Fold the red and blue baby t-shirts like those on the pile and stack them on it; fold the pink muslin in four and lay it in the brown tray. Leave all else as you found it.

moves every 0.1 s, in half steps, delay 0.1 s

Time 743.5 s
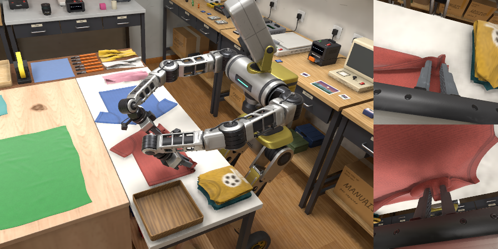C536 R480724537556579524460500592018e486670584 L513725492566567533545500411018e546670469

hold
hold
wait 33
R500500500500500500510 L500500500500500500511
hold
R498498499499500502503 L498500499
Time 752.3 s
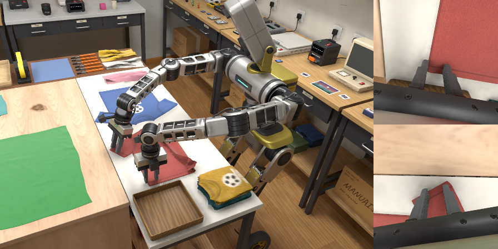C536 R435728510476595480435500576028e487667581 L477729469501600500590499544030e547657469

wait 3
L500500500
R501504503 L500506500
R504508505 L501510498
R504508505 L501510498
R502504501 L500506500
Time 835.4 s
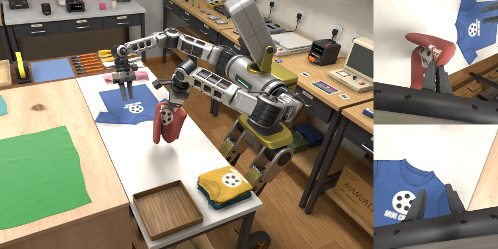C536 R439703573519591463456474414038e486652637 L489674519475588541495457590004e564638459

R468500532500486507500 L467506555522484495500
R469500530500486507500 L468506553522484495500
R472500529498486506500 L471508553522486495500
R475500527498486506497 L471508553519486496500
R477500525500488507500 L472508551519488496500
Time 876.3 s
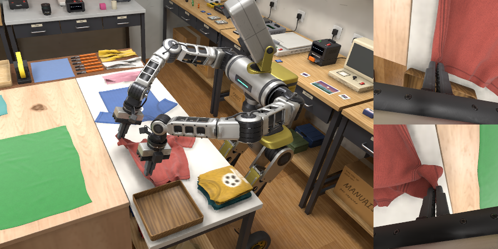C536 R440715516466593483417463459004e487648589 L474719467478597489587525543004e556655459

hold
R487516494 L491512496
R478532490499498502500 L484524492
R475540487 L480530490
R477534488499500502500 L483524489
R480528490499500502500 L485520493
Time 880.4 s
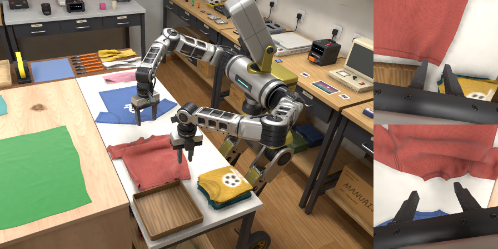C536 R466710536502600495421499438082e484642607 L509714481500600500595500531031e572649449

R510556488508532503500 L512546493501524498500
R508556491506522502500 L508546495500518500500
R505554492502512501500 L504544498500510500500
R503548495 L504538498500504500500
R502538497e499512487 L503530499500502500500
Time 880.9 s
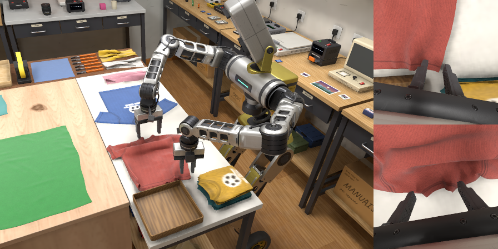C536 R468726533500600500410500456082e484648600 L511727479501600501599499515031e574656447

R501522498 L503518499
hold
hold
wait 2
R500502500
R500506500 L499504502
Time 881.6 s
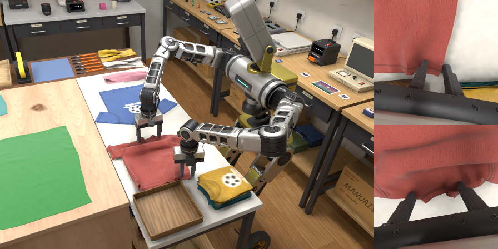C536 R468728533500600500411500455082e484649599 L511729479501600500599499515031e573657447

R500510500 L500506500
R500510500 L500504500
R500508500
L500502500
L500504500
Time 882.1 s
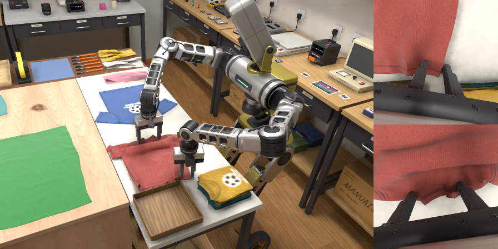C536 R468730533500600500411500455082e484650598 L511730479501600500599499515031e573657447

hold
R502504501 L500502500
R502504501500500500503 L500502500
R500504500501500498503 L500504500
R500504500501500498497
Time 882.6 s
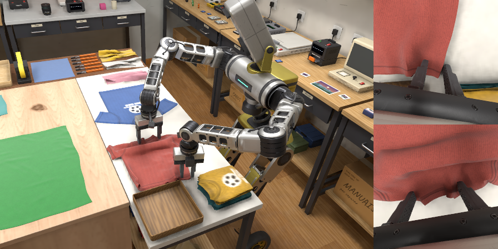C536 R469730533500600500411500455085e484650598 L511730479501600501599499515031e573658447

hold
hold
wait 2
L498504499500500500495
hold
L496504500500500500496
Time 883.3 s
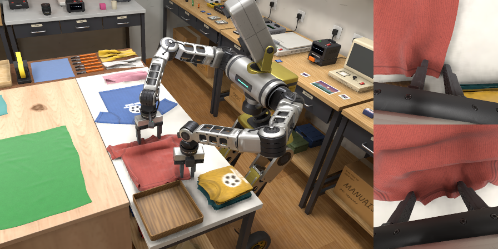C536 R468730532500600500410500455082e484650598 L511731479500600500599500515025e573658447

L494504498
L494504498500500500495
L494504498
L496506500501500498496
L494506498
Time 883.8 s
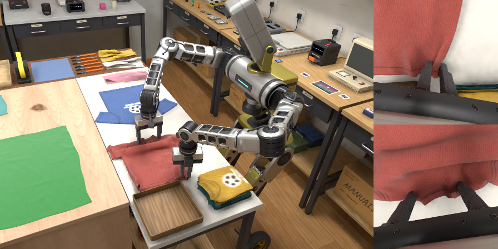C536 R468730532500600500410500455082e484650598 L510731479500600500599500515016e572658448

L494506498498500499494
L494508498498500499494
L496508500
hold
hold
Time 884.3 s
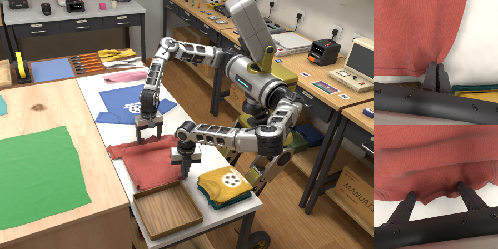C536 R468730533500600500410500455082e484650598 L508731479501600500599500515003e571658448

hold
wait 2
R500504507500500500504 L507506504500498500500
R500504512500500500507 L515502510502494501500
R498504518 L521500516500490500500
R500504522503500499504 L522498517500488500500
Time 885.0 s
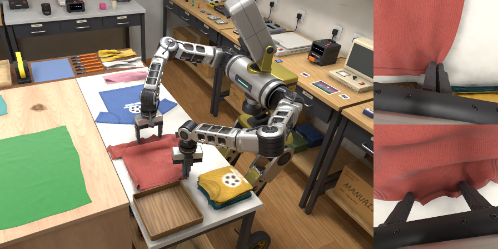C536 R468730534500600499410500455089e483649600 L511730481500600500598500519003e572658448

R500504526 L526496519500486500500
R500504526500500500504 L529494518500486500500
R500504529 L529496521501486498500
R501504532501500498503 L529498521501486498500
R501504532 L528498523500486500500
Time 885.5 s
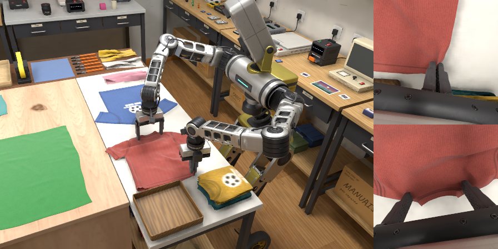C536 R469730541500600500410500455100e483648607 L519729486500600500595500532003e576657446

R501504532 L528500520500486500500
R504504531 L526500519500488500500
R503504528502500501504 L524500518500488500500
R503504525 L521500516500490500500
R503504521 L516500512500492500500
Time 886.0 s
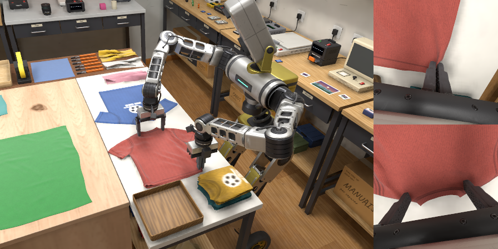C536 R469730548500600500411500455104e483647613 L525729491500600500591500542003e578657445

R500504514 L509500508
hold
L500502500501500498500
hold
hold
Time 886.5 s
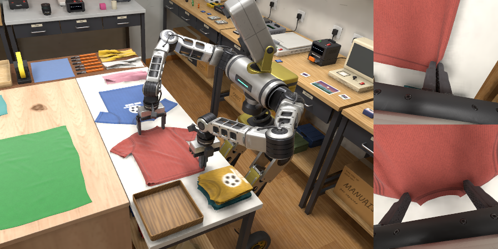C536 R469730550500600500411500455104e483647615 L527729492500600501590500544003e578657445

hold
R501488503500500500497
R502472504
R503464502500500500497
R504468500500498500496
R504476500500490500500
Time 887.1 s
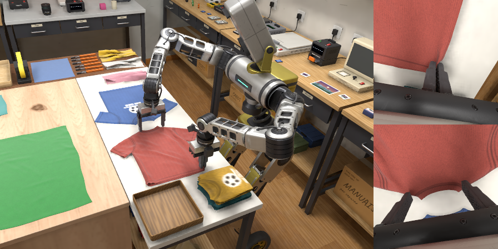C536 R470726551500600500410500455098e484645616 L527729493500600501590500544003e578657445

R505482503501482498496
R508486503500476500500
R509486504500474500497
R511486505500472500500
R512488503500472500496
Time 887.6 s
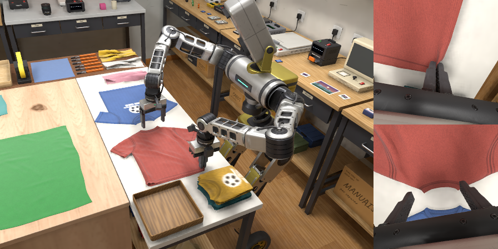C536 R472720551500600500419500441090e484643618 L527729492500600501590500544003e578657445

R515488503500470500500
R517488504500468500496
R517488504500468500500
R518490505500468500496
R521490504500468500500e504490505
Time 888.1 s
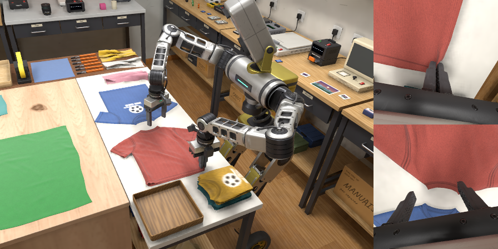C536 R476717552500600500440500420082e485642621 L527729493500600501590500544003e578657445

R523490505500466500495
R524492503500464500500
R524494503501464498496 L500500500
R524494503501464498500
R524494503500464500495
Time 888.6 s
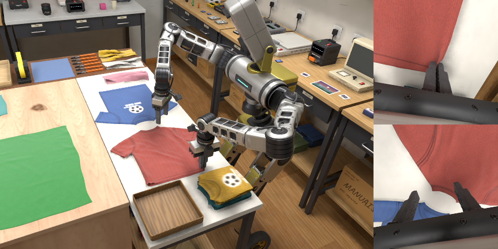C536 R482714553500600500472500404069e486641623 L527729492500600501590500544003e578657445

R524496503500464500500
R524496503500464500495
R524498503500462500500
R524498503500462500500
R523500501500462500500
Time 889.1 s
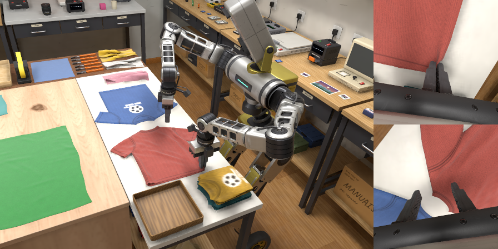C536 R488713554500600500503500400059e486641624 L527729492500600501590500544003e578657445

R522500500500466500500
R512502500501478498500
R504500500501492498497
R500500500
hold
